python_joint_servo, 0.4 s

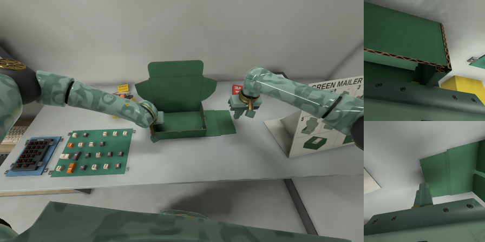R joints 77 33 -85 79 100 -94 66, 555 -199 59, 6 0 -100, -17 99 -1, 0. L joints 91 32 -123 105 59 -72 127, 513 178 22, 49 8 -87, -18 98 -1, 9. Torso joints 333. Base. Head 6 54. Camera 140 8 560, 58 6 -81, 11 -99 0
right.servo_j([1.341, 0.568, -1.476, 1.372, 1.750, -1.649, 1.145])
right.gripper.move(0.000)
left.servo_j([1.590, 0.565, -2.147, 1.830, 1.030, -1.251, 2.222])
left.gripper.move(0.009)
torso.move(0.333)
base.move(0.000, 0.000, 0.000)
head.move(0.105, 0.944)

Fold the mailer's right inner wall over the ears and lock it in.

right.servo_j([1.296, 0.478, -1.466, 1.149, 1.765, -1.627, 1.002])
left.servo_j([1.580, 0.597, -2.152, 1.818, 0.992, -1.217, 2.195])
left.gripper.move(0.008)
